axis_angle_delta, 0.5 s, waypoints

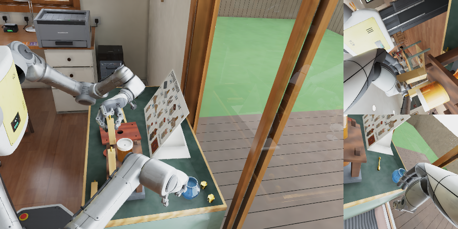R 624 -299 152, 0 0 -100, 70 71 0, 40, tips 14 22 134, 25 78 136, 7 78 135, -11 44 71. L 441 -13 236, 0 -97 -26, 100 0 0, 18, tips 16 -32 134, 26 -66 135, 6 -67 135, -11 -47 60. Base. Camera 452 -827 866, 22 79 -57, 97 -21 9

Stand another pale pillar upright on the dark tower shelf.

right position: -0.1 0.1 0.0; rotation: -1.00 0.04 -0.01 0.1; gripper: 4.0; thumb: 0.0 0.0 0.0; index: 0.0 0.0 -0.1; middle: 0.0 0.0 0.0; ring: -0.1 0.0 -0.1
left position: 0.0 0.2 -0.1; gripper: 0.3; thumb: 0.1 -3.3 -1.4; index: -0.3 1.7 -0.6; middle: 0.0 1.5 -0.8; ring: 0.0 0.0 0.0
